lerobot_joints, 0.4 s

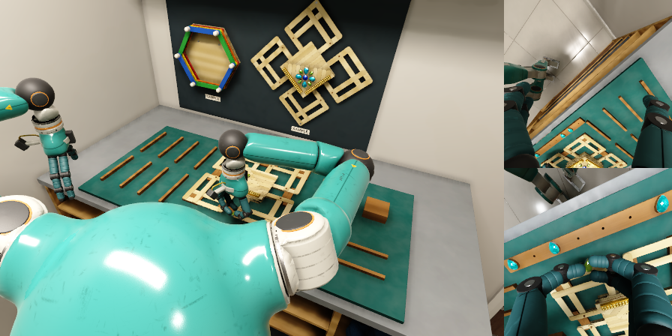R joints 92 55 -57 128 88 -99 45, 376 -102 872, 0 0 -100, 68 73 0, 4, tips 0 -12 130, 12 9 131, -12 10 131. L joints 120 105 -82 125 -71 90 66, 392 338 980, 1 0 -100, 94 33 1, 126, tips 0 88 138, 12 -86 139, -12 -87 139. Torso joints 401. Base. Camera -246 -155 1507, 80 1 -60, 3 -100 2
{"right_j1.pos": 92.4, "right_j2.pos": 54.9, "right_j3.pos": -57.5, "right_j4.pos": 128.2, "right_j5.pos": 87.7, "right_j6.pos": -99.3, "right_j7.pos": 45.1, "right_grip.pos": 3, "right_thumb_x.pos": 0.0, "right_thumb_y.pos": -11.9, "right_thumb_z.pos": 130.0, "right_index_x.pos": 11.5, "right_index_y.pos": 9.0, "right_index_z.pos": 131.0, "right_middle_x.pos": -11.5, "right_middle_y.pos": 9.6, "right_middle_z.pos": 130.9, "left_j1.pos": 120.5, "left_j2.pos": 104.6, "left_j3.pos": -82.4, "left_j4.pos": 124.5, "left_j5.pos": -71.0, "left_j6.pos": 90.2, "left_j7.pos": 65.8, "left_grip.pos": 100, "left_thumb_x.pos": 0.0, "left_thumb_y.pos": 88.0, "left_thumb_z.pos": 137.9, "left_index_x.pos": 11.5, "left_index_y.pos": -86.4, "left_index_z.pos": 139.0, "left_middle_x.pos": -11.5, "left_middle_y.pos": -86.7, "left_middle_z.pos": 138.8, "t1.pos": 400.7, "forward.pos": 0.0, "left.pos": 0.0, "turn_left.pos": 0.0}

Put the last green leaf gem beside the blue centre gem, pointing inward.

{"right_j1.pos": 92.8, "right_j2.pos": 55.2, "right_j3.pos": -56.4, "right_j4.pos": 109.8, "right_j5.pos": 85.5, "right_j6.pos": -99.5, "right_j7.pos": 65.9, "right_grip.pos": 0, "right_thumb_x.pos": 0.0, "right_thumb_y.pos": -9.5, "right_thumb_z.pos": 128.9, "right_index_x.pos": 11.5, "right_index_y.pos": 7.1, "right_index_z.pos": 130.1, "right_middle_x.pos": -11.5, "right_middle_y.pos": 7.6, "right_middle_z.pos": 130.0, "left_j1.pos": 120.5, "left_j2.pos": 104.5, "left_j3.pos": -82.4, "left_j4.pos": 124.5, "left_j5.pos": -71.0, "left_j6.pos": 90.2, "left_j7.pos": 65.8, "left_grip.pos": 100, "left_thumb_x.pos": 0.0, "left_thumb_y.pos": 88.2, "left_thumb_z.pos": 137.8, "left_index_x.pos": 11.5, "left_index_y.pos": -86.1, "left_index_z.pos": 139.3, "left_middle_x.pos": -11.5, "left_middle_y.pos": -86.5, "left_middle_z.pos": 138.8, "t1.pos": 400.6, "forward.pos": 0.0, "left.pos": -0.1, "turn_left.pos": 0.0}
